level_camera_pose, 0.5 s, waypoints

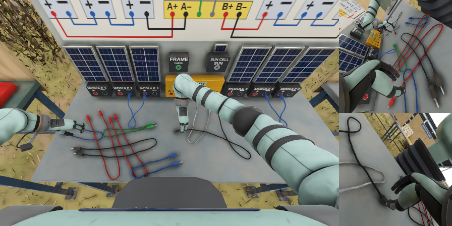R 59 584 329, -10 99 -5, 7 -4 -100, 26, tips 13 20 105, 18 59 105, 4 59 105. L -404 542 277, -6 99 12, -90 0 -43, 26, tips 13 -20 105, 18 -58 105, 4 -59 105. Base. Head 0 54. Camera 632, 0 82 57, 100 0 0
R515646332490599495507496400026t500500500i500500500m500500500 L399636319494599512410500457026t500500500i500500500m500500500 B500500500 E500500

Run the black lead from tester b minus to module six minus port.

R514655332497600496503496400026t500500499m501500500 Lt500499500
